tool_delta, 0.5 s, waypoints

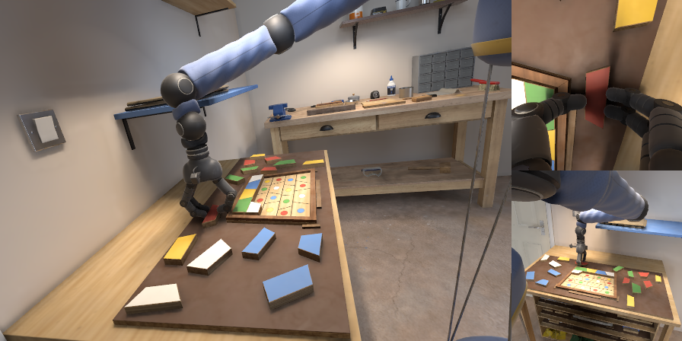R -188 357 712, 0 100 0, -99 0 11, 28, tips 0 -27 159, 15 23 160, -15 23 160. Base. Camera 388, -5 32 94, 99 16 0

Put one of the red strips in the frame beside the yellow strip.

R496493463500500484485t500507497i500494498m500494497 B500500500
